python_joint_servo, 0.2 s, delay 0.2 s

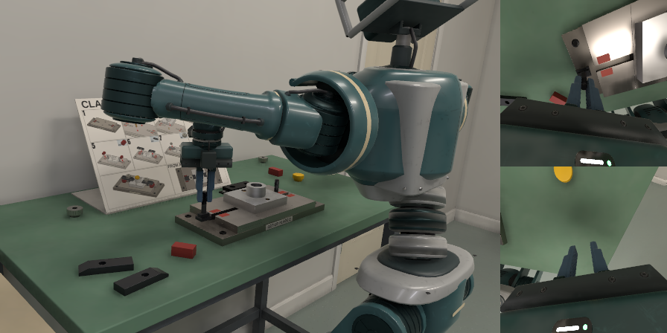R joints 108 83 -103 120 -86 93 10, 359 -372 129, 0 0 -100, 45 -89 0, 26. L joints 106 61 -110 130 -88 81 35, 342 223 89, 0 0 -100, -55 -84 0, 11. Torso joints 379. Base. Camera -401 874 431, 66 -71 -26, -72 -69 7
right.servo_j([1.885, 1.447, -1.793, 2.087, -1.493, 1.628, 0.168])
right.gripper.move(0.026)
left.servo_j([1.858, 1.061, -1.922, 2.276, -1.528, 1.408, 0.606])
left.gripper.move(0.011)
torso.move(0.379)
base.move(0.000, 0.000, 0.000)

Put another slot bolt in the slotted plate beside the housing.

right.servo_j([1.918, 1.446, -1.832, 2.088, -1.493, 1.619, 0.168])
left.servo_j([1.824, 1.060, -1.912, 2.279, -1.554, 1.400, 0.619])
left.gripper.move(0.000)
torso.move(0.381)
